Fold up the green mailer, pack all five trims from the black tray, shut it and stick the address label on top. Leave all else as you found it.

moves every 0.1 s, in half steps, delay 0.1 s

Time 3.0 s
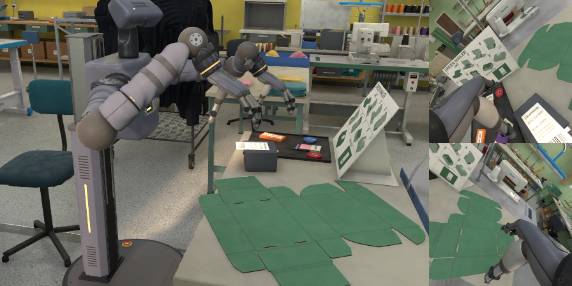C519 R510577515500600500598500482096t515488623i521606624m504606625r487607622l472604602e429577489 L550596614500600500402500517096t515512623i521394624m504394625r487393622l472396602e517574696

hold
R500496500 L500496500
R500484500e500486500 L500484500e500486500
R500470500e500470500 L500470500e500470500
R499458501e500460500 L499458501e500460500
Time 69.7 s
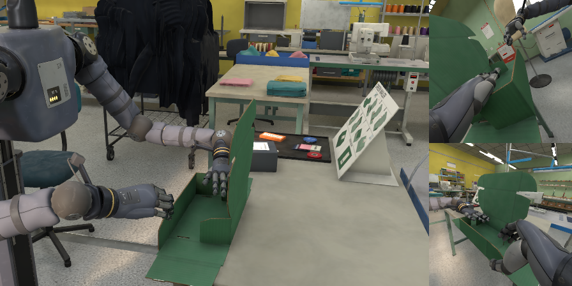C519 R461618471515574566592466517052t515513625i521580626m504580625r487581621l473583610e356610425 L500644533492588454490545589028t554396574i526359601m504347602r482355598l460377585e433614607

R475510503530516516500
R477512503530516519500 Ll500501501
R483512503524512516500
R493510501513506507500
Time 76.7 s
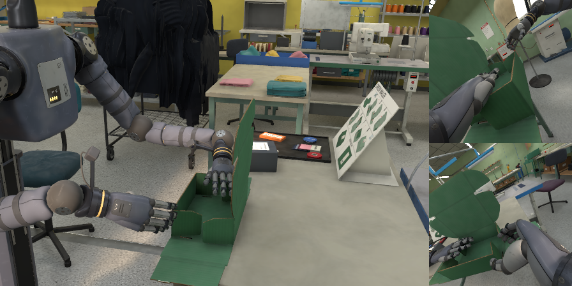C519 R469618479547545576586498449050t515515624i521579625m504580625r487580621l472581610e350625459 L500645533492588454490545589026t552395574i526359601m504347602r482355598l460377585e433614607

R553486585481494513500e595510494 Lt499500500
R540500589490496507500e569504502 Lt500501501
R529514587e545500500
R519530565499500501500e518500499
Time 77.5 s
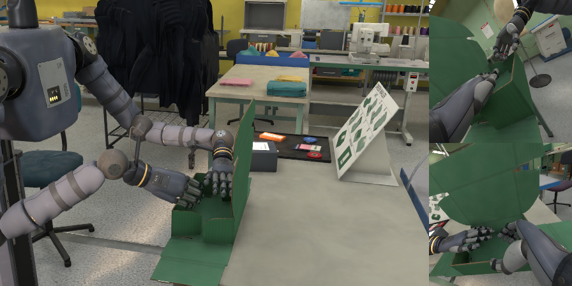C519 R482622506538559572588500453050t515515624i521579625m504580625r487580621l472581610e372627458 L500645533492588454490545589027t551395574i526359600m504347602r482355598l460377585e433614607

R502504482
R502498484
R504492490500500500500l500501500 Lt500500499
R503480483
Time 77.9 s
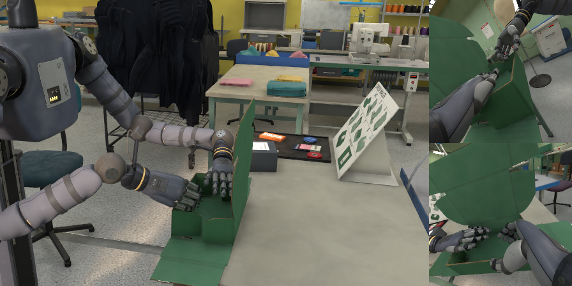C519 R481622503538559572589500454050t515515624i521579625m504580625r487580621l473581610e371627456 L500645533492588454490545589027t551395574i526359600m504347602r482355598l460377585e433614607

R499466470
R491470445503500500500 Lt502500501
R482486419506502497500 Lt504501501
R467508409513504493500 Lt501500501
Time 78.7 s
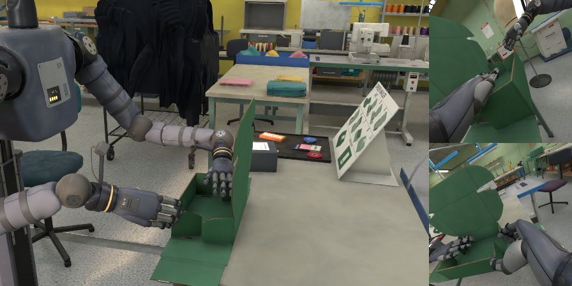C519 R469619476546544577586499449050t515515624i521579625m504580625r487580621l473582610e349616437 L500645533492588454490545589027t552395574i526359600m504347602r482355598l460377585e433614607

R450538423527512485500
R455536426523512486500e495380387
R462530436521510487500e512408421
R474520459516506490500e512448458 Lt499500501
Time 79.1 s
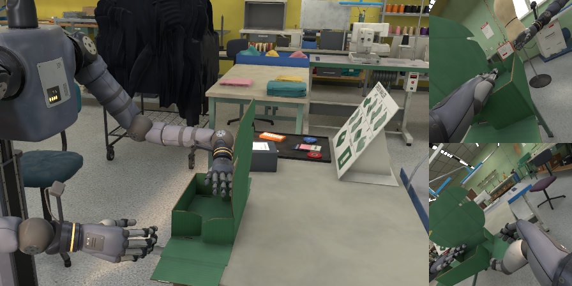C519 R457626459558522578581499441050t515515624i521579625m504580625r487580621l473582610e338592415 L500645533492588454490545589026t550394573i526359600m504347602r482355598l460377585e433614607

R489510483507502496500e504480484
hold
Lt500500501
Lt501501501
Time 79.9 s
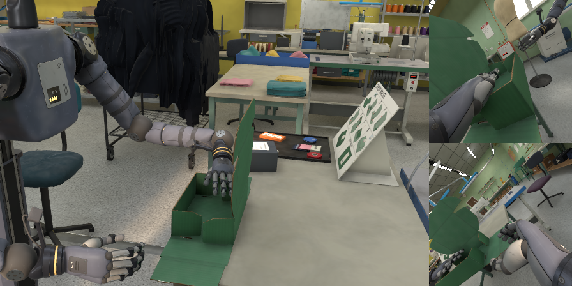C519 R452632453562512578578500438050t515515624i521579625m504580625r487580621l473582610e340588411 L500645533492588454490545589027t551395575i526359600m504347602r482355598l460377585e433614607

R514596509 Li500500499
R531572512 L494536500t497499500i501496495
R549540508501500501500 Lt499500500
R561512505501498501500 Lt499500500
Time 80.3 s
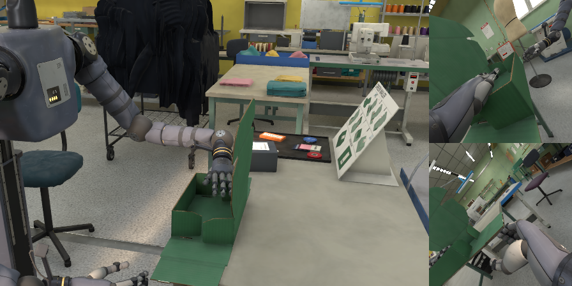C519 R455650455563508577577499436050t515515624i521579625m504580625r487580621l473582610e348600417 L499645533492588454490545589025t552395574i526361603m504347602r482355598l460377585e433614607

R555484502503494500500 Lt502501500i500496495
R533454499504490499500
R514438500503484494500 Ll500501501
R511436503500480489500 Lt499500500
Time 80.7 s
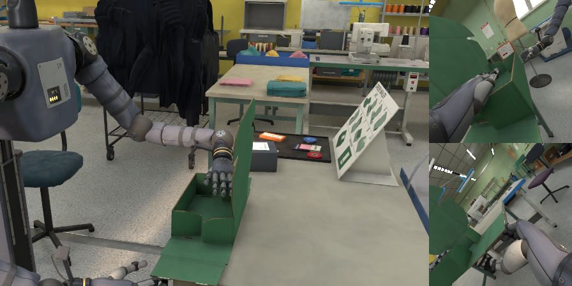C519 R465647455560505580580500440050t515515624i521579625m504580625r487580621l473582610e355601416 L500645533492588454490545589027t552395574i526359601m504347602r482355598l460377585e433614607

R514446509496480484500 Lt498499500
R518460513487482479500 Lt498499500
R520472517483482474500 Lt498499500
R520478520480482474500 Lt499500500
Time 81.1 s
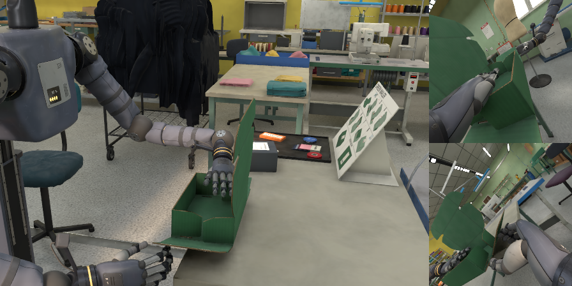C519 R466635457548502588587488452050t515515624i521579625m504580625r487580621l473582610e361595409 L500645533492588454490545589026t552395574i526359600m504347602r482355598l460378585e433614607

R520482520479484476500
R518484519478486474500
R520486517479484473500 Lt499500500
R520488517480484474500
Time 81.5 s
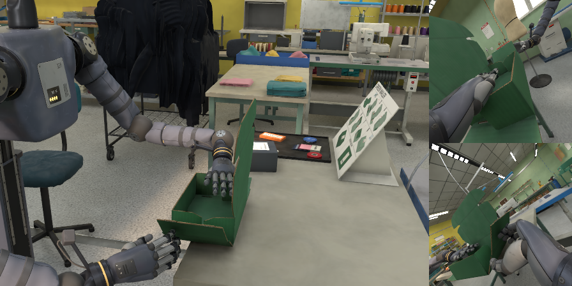C519 R469630461538508592587463467050t515515624i521579625m504580625r487580621l473582610e367596409 L500645533492588454490545589026t551394574i526359600m504347602r482355598l460378585e433614607

R521490516479484476500 Lt499500500
R520492514479484476500i501501500 Lt499500501l501500501
R521494513479486476500
R521496513479486476500i500502500 Ll500500501
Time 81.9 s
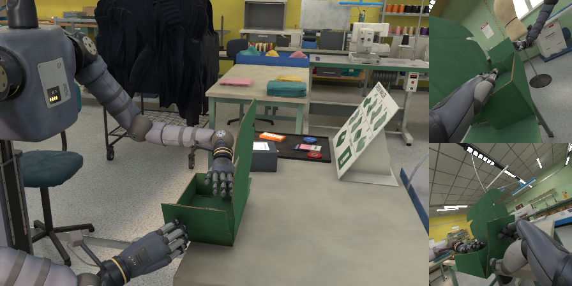C519 R472628465529516594581443485050t515515624i521579625m504580625r487580621l473582610e375596409 L500645533492588454490545589026t549394574i526359600m504347602r482355598l460377585e433614607

R521496513480484474500 Ll500502502
R521496513478484474500 Ll500503503
R522494514479484476500 Ll500503503
R522494514479484476500 Ll499498497
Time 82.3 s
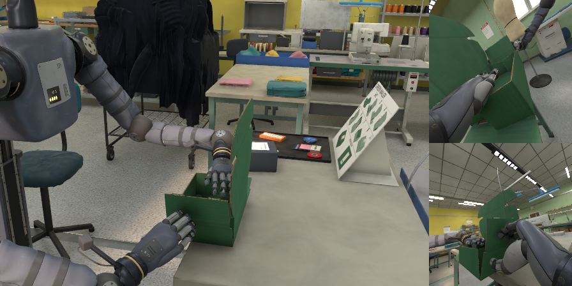C519 R475626467522527594568427505050t515515624i521579625m504580625r487580621l473582610e383597411 L500644533492588454490545589026t549394574i526359600m504347602r482355598l461379588e433614607

R524496516479486476500 Ll499496495
R525496517479486476500 Ll498495493
R525494517479484476500 Ll499496494
R528494520480484474500 Ll499497495
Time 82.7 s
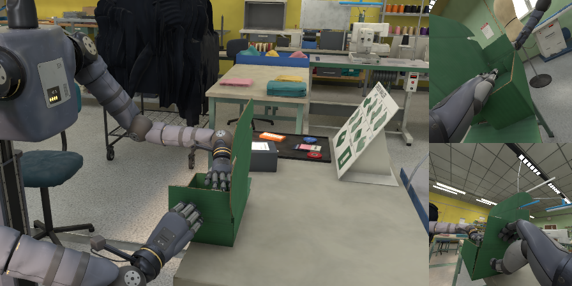C519 R479625470518538591551418524050t515515624i521579625m504580625r487580621l473582610e391596412 L500644533492588454490545589026t549394574i526359600m504347602r482355598l461379588e433614607

R531496520479484473500i500501501 Ll499497495
R532498522478486474500 Lt501500500
R535500524479486476500 Ll499498495
R538504533482486479500 Ll499498496
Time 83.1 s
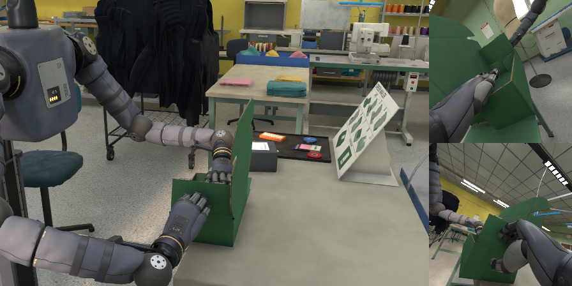C519 R484624475516549586530415543050t515515624i521580626m504580625r487580621l473582610e401595415 L500645533492588454490545589026t549394574i526359600m504347602r482355598l460377586e433614607

R538506536480490480500 Lt501501500i500501500l500499496
R532508533476496481500 Lt501501500l500499495
R525508526472504483500i499501499 Ll500500497
R517508520469508486500 Lt502501501i501495494l500499496
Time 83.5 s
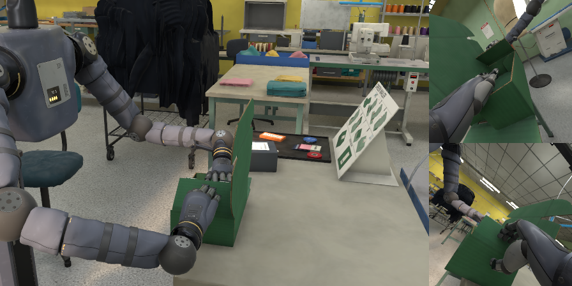C519 R491624481519559579512419558050t515515624i521580626m504579625r487580621l473582610e410593419 L500645533492588454490545589025t551395574i526362603m504347602r482355598l460376583e433614607

R511506511469512486500 L494536500l500500501
R511506509468512484500 Lt500500501l500500502
R511508509468512484500i500499500 Lt499500500l500501503
R511508509469512486500i500498500 Ll500501503
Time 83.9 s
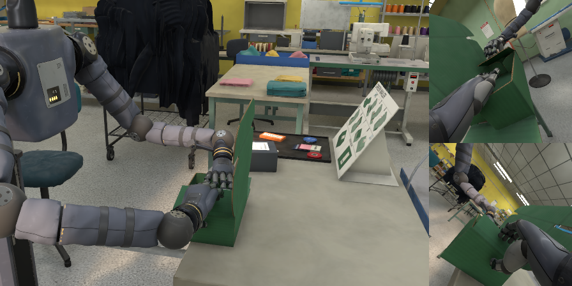C519 R493625483532572561507434575051t515515624i521581625m504579625r487580621l473582610e407589414 L499645533491589455490545589027t553395574i527359601m504347602r482355598l460376581e433614607

R511508509469512486500
R511510509468512484500i500497500 Ll500501502
R513514507468512484500
R514516506469512486500 Ll501501502
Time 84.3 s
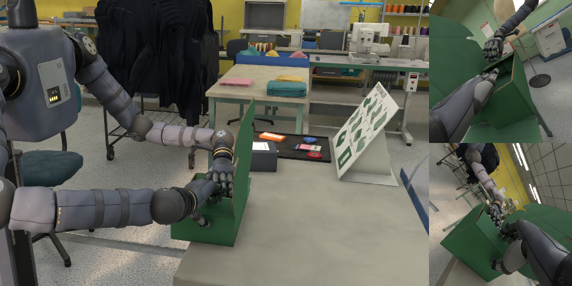C519 R495627484546580539508453588051t515514624i521581625m504579625r487580621l473582610e406583410 L500645533491589455490545589027t551395574i527359600m504347602r482355598l460377584e433614607

R516520504469512486500i501497500
R517524506468512484500
R516524504470510487500i501495501e538440499
R514518503476506490500e528462503 Lt501500500l500499499
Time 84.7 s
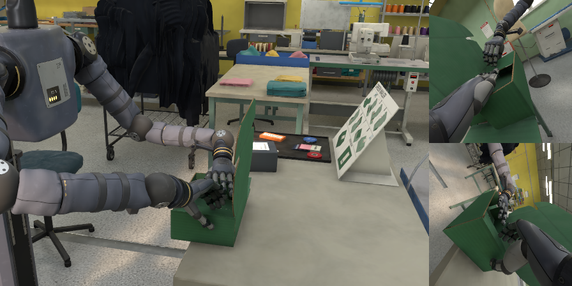C519 R498630485558580515512473596051t515514624i521581625m504579625r487580621l473582610e411573407 L499645533491589455490544589027t552395574i527359600m504347602r482355598l461377586e433614606

R511516503480506491500 Ll499499499
R511516503482506493500i500496500
R514520500477508491500e484562515 Lt499500500
R517524500472512488500t500502500i500496499m500498500r500499500e480580525 Ll500501500
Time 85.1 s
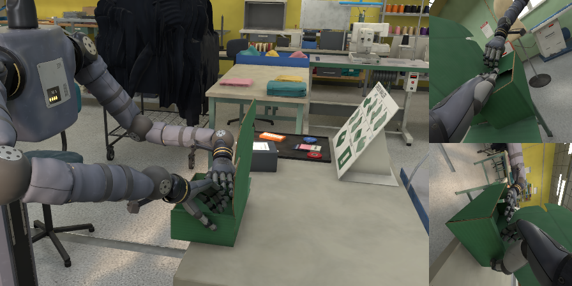C519 R499631486565576501514487598050t515514624i521579626m504579625r487580621l473582610e414572409 L499645533491589455490544589027t553395574i527359600m504347602r482355598l460377585e433614607

R516522496479510490500t500501500i500498500m500490500r500490500l500491500e483564522
R511516492490506496500i500499500m500488500r500488500l500489500e487534510 Lt500500501l500500499
R507514487m500488500r500488500l500490500e490518504 Ll500500499
R507512487t500502500m500495500r500495500l500496500e490512501 Li500501500l500501501
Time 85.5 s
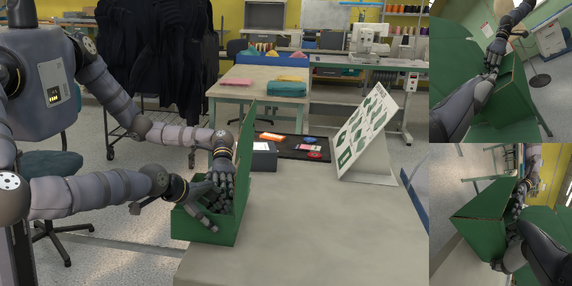C519 R501634485570570487519499598045t515515624i521578626m504572625r487572621l473575610e410583412 L500645533491589455490545589027t552395573i527359600m504347602r482355598l460378585e433614607

R506510486t501508499i500495499m501501499r500501500e492508500
R507508487r500502500e494502497 Lt498500500
R507506487 Li500495494
R506504486t500505500i500493500m500497500r500498500l500498500 Lt499500500l501501501
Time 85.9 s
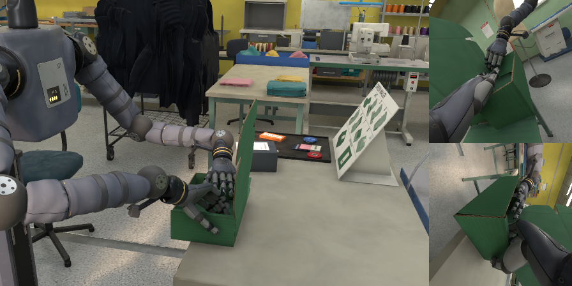C519 R501635484570570487519499598038t516521624i521578625m504571625r487569621l473571610e409585412 L499644533491589455490545589025t552395574i526362604m504347602r482355598l460378586e433614607

R504502487t500504500
R504500487i500492500l500498500
R504500487t500504499i500491499m500495499r500497500l500497500
R506500486t500505499i500491499m500495499r500497500l500497500 Ll500499500
